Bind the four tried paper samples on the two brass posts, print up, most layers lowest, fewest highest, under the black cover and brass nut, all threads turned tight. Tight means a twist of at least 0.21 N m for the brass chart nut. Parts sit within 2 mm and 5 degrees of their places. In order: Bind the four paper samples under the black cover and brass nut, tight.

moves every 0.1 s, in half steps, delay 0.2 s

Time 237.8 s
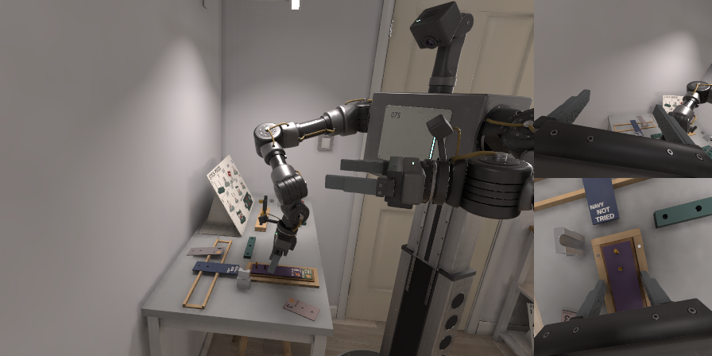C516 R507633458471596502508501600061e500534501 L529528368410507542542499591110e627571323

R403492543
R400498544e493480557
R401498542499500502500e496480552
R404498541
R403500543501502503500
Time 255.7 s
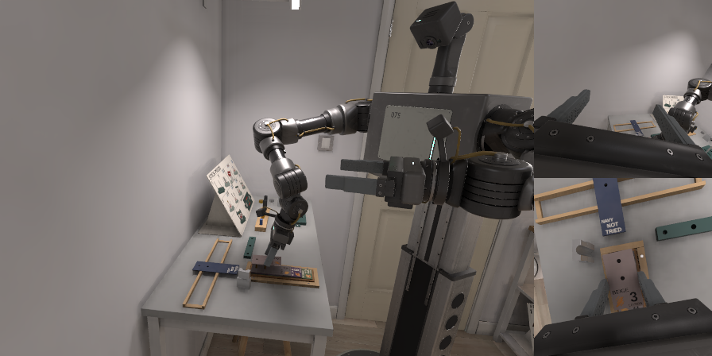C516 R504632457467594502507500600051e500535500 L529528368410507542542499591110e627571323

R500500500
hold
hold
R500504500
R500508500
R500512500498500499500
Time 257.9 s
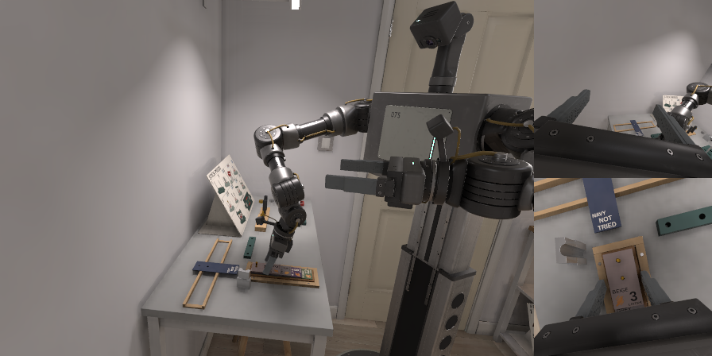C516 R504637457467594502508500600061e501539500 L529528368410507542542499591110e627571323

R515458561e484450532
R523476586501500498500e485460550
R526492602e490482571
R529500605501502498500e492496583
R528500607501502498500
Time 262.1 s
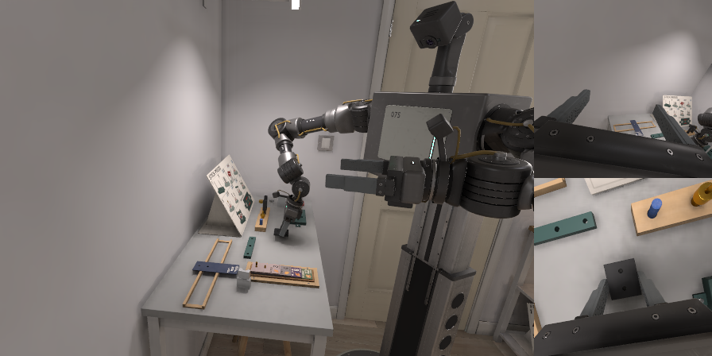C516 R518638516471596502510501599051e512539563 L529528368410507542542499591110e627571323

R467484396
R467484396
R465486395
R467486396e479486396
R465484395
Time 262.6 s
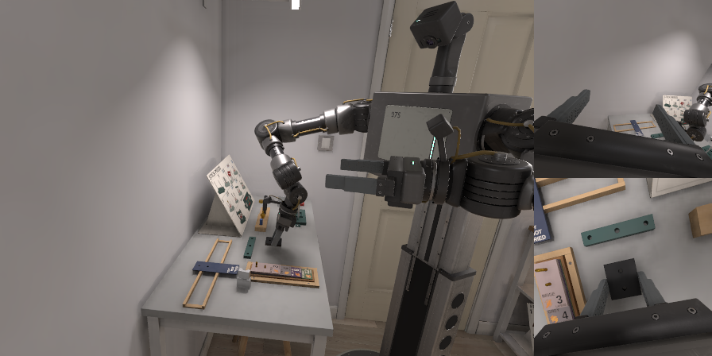C516 R510634489471596503509500600051e501538532 L529528368410507542542499591110e627571323

R467484396500498500500
R469486401e495470404
R472490408e498466409
R480496435e504486439
R490506464e504504472
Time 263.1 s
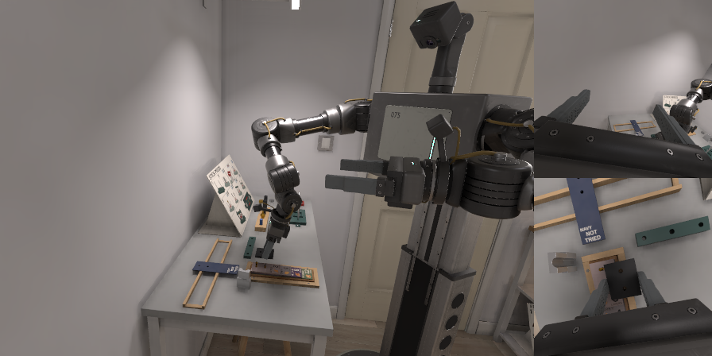C516 R502631463471596503509500600051e499532506 L529528368410507542542499591110e627571323

R494506487
hold
hold
hold
R502502501499500502500
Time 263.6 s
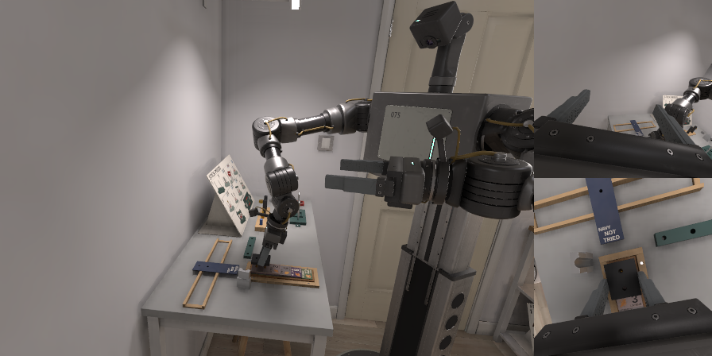C516 R500632458471596503509500600051e499533503 L529528369410507542542499591110e627571323

R502504501
R501506503
R499506502
R500510500
R500516500
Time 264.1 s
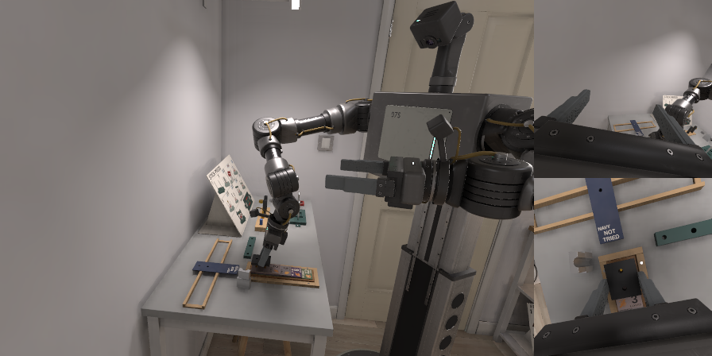C516 R500633458470595502509500600051e500533503 L529528368410507542542499591110e627571323

R500520500
R500520500
R500516500
R502512501
hold
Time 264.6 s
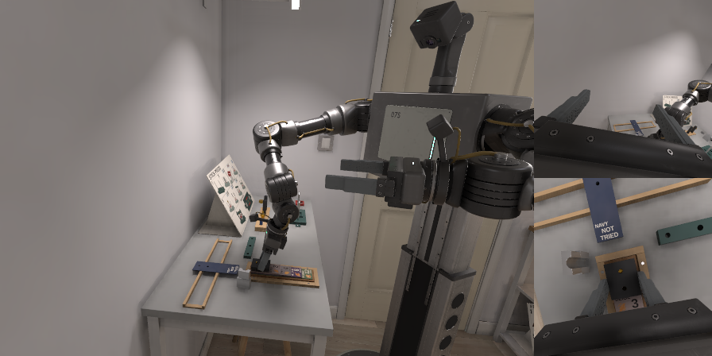C516 R500637458470595502509500600051e500537503 L529528368410507542542499591110e627571323

hold
hold
R500500500500500500510
hold
hold
hold
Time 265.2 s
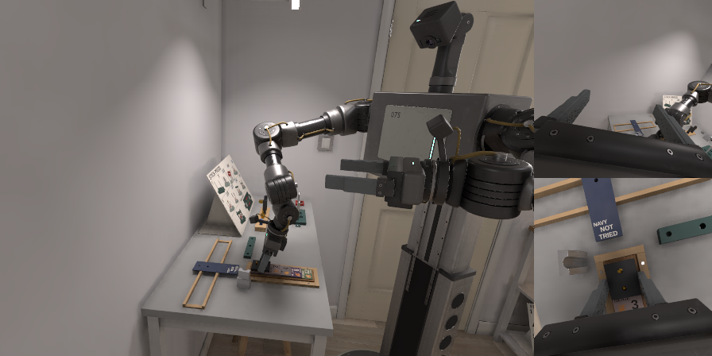C516 R500638458470595502509500600061e501537503 L529528368410507542542499591110e627571323

R500498500
R500484500
R500466500
R499436502
R500414511500500500481e485426507
R498418544499504497500e483422539
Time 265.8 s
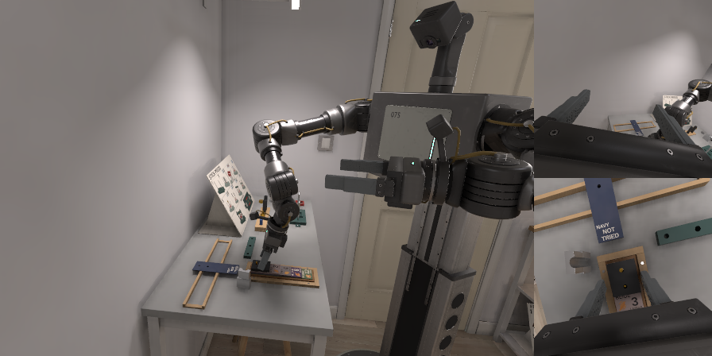C516 R500631458470595502508500600061e499533503 L529528368410507542542499591110e627571323

R500440581500508496500
R499468606498510493500
R498484614498510493500
R497496616498510493500
R499500617498510495500
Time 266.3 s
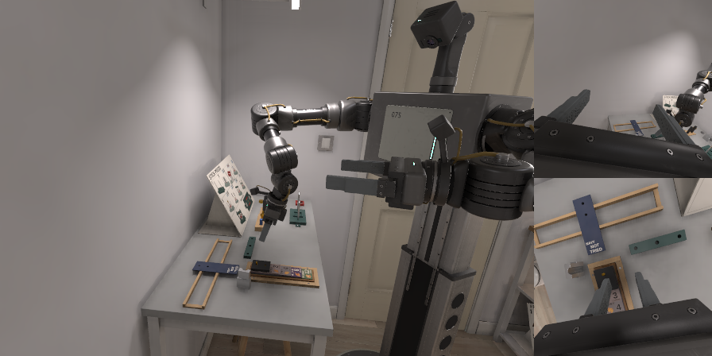C516 R500618478473596502515502599042e497520523 L529528368410507542542499591110e627571323

R500500613498510495500e529492635
R500500615496510494500e544488634
R498500613496510494500
R499502617498512493500
R499502615498512493500
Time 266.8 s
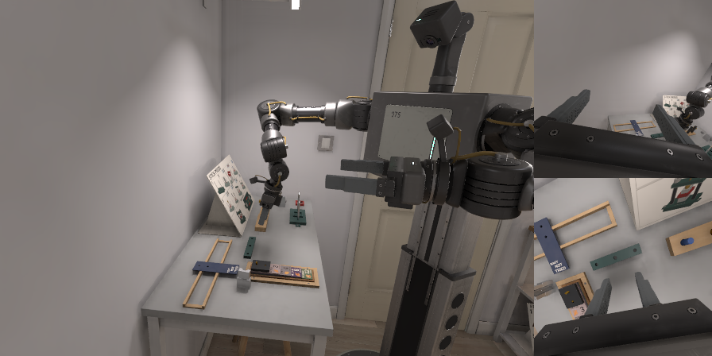C516 R499618507478598502523503597042e505518558 L529528368410507542542499591110e627571323

R498500613498510493500
R498498613498510495500
R500498615498510495500
R500500613498510495500
R500502613498510493500
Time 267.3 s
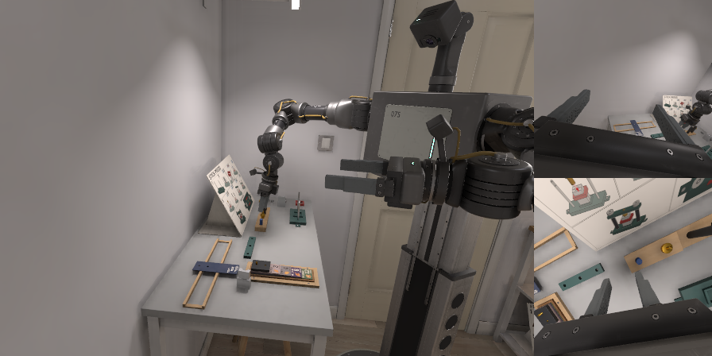C516 R498618537484599502533504594042e525517586 L529528368410507542542499591110e627571323

R498502614498512493500
R498500614498512495500
R498498613498510495500
R500500613500510494500
R498500613500510494500
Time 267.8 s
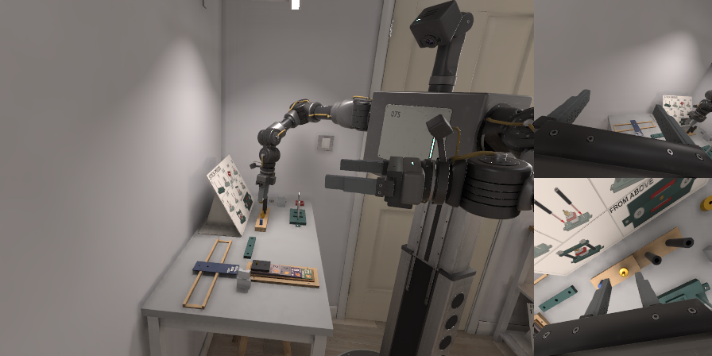C516 R498618567490599501542504591042e544517600 L529528368410507542542499591110e627571323

R498500614500512494500
R498500614500512496500
R498500614500510496500
R500504613500510494500
R499512611498510493500
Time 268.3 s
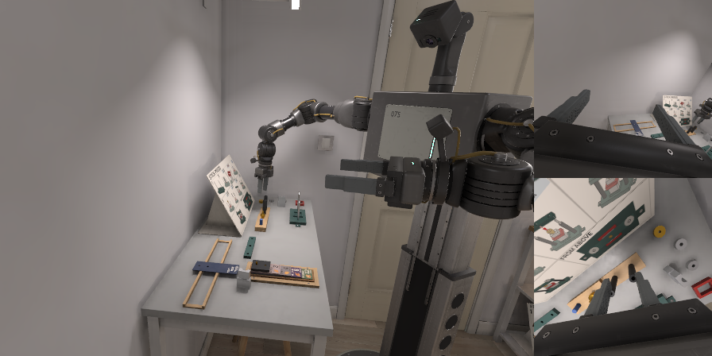C516 R497618596495600501550502586042e552516604 L529528368410507542542499591110e627571323

R498532602500510496500
R497554588501508496500
R499578555501506496500
R498592523
R501578503
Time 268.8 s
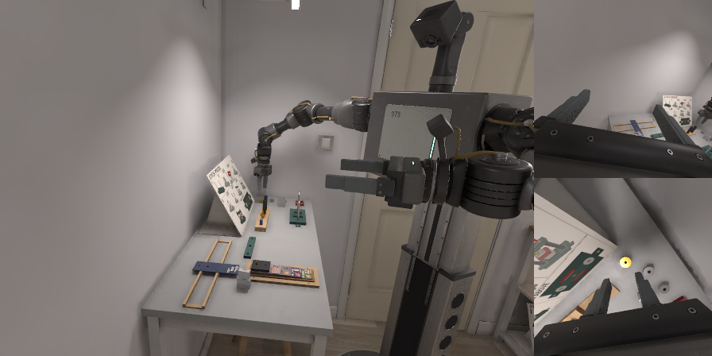C516 R497629620500600500557500582042e542521598 L529528369410507542542499591110e627571323

R503552499
R501524498
hold
hold
R501500498
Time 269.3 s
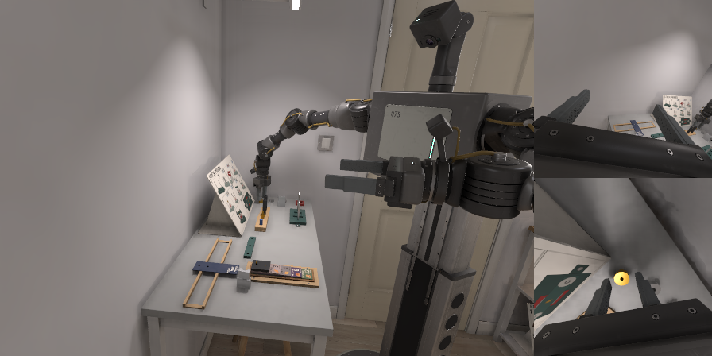C516 R497641620500600500557500582042e537528594 L529528368410507542542499591110e627571323

hold
R500500500500504500500
R500502500500510500500
R499508497500516500500
R499516497500516500500
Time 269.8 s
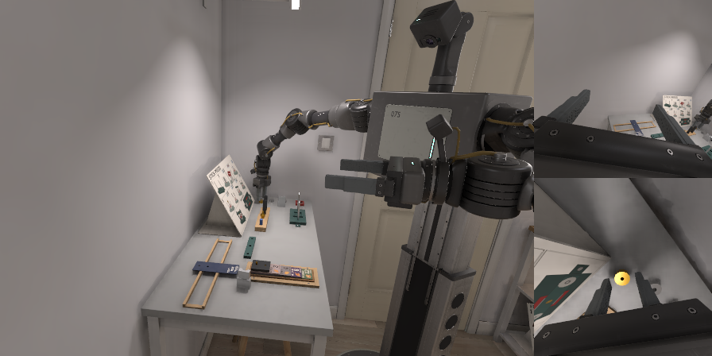C516 R497641620500600500560500580042e537528594 L529528368410507542542499591110e627571323

R499520497500510500500
R498522499
R500514500
hold
hold
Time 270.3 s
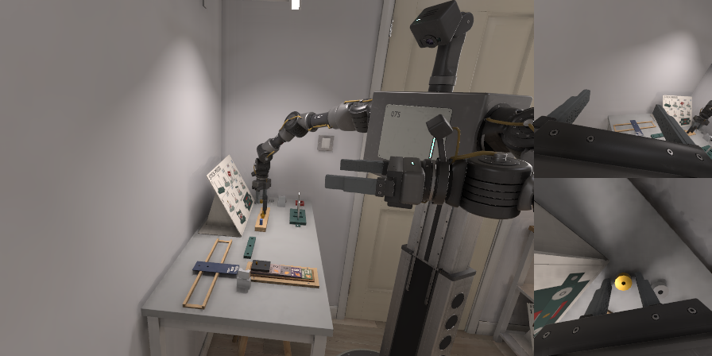C516 R496645620500600500566500575042e535532592 L529528368410507542542499591110e627571323

R500500500500500500472
hold
hold
hold
hold
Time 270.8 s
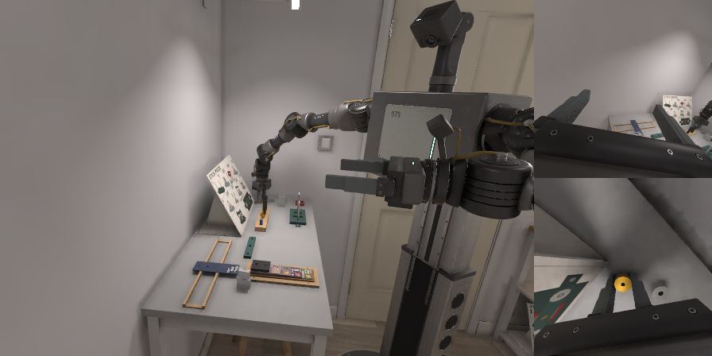C516 R496645620500600500566500575027e535532592 L529528368410507542542499591110e627571323

hold
R501484498
R500464500
R499432502
R501408496500498500500
R503396482500490500500
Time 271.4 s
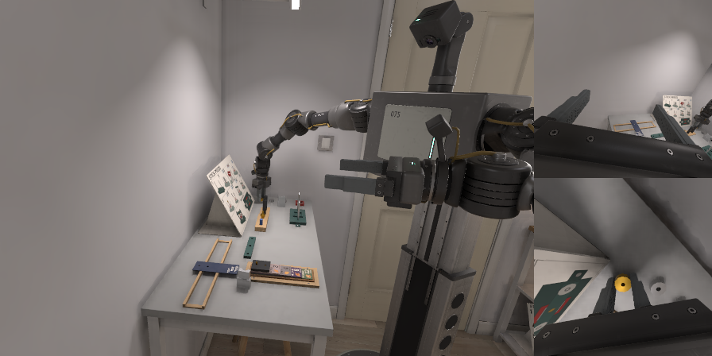C516 R496638620500600500566500575026e538527595 L528528369410507542542499591110e627571323

R503404465498480499500
R501430451498470499500
R499460440498462499500
R497480435500458500500
R497492433501458498500
